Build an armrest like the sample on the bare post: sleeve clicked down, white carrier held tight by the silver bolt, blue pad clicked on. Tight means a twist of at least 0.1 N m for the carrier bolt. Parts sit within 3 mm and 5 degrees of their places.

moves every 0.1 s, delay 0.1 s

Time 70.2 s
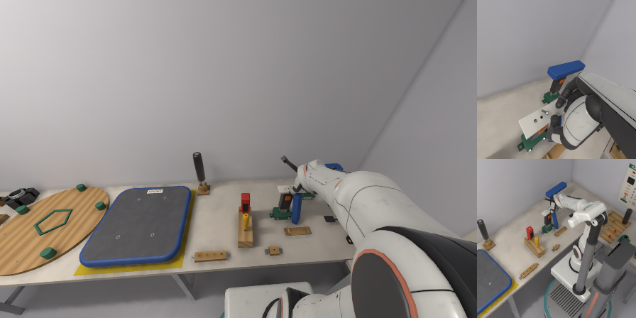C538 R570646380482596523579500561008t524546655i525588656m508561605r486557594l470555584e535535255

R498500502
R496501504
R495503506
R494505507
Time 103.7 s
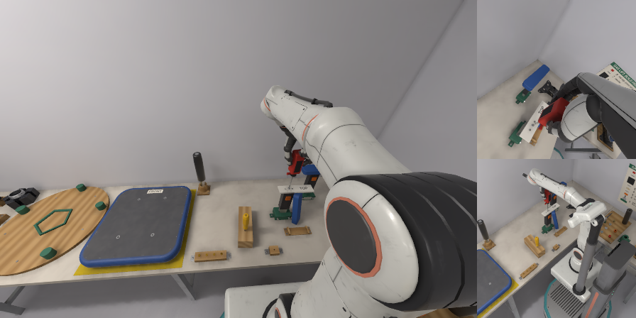C538 R562605383500600500599500515035t521539676i534595678m509595677r485561580l469560572e537535270

hold
R500506499
hold
R500507499
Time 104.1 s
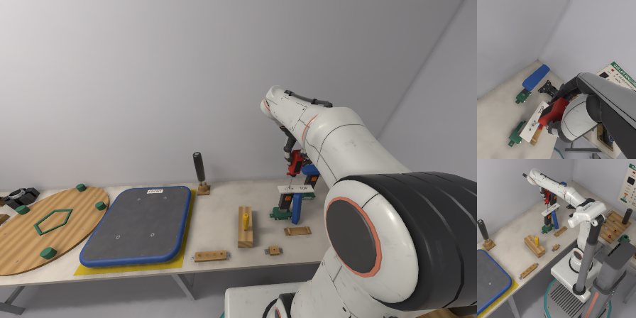C538 R562605383500600500599500515035t521539676i534595678m509595677r485561580l469560572e537535270

hold
hold
hold
hold
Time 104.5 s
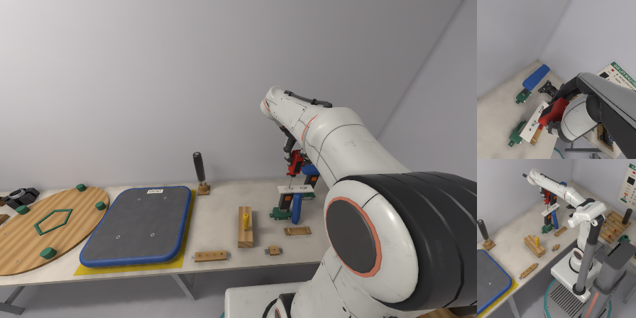C538 R562605383500600500599500516035t521539676i534595678m509595677r485561580l469560572e537535270

Rt505541485i497477493
hold
hold
hold
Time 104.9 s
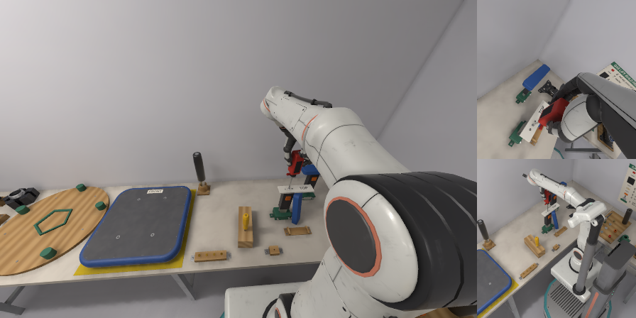C538 R562606383500600500599500516035t520539676i534595678m509595677r485561580l469560572e537535270

hold
hold
R500506498t512542484i497480493
hold
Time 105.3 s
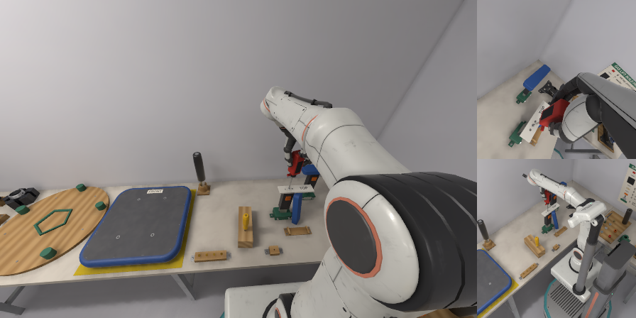C538 R562606383500600500599500516035t514539676i534593677m509597678r485561580l469560572e537535270

R501507497t518543484i497483494m498476491
Rt520543485
hold
Rt521544484
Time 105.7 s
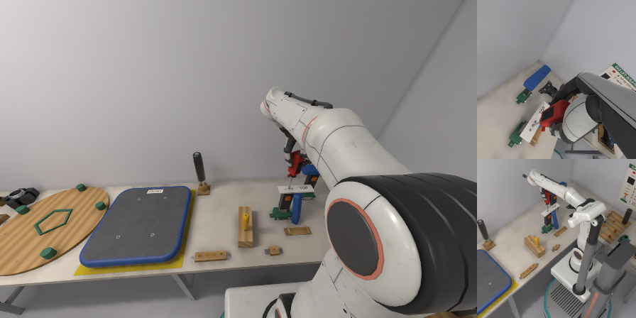C538 R562606383500600500598500517034t511538675i534591677m510597677r485561580l469560572e537535270

hold
Rt522544484
hold
R500506499499499500500t523545483
R500505499499495500500
R501503499500491501500t523545483
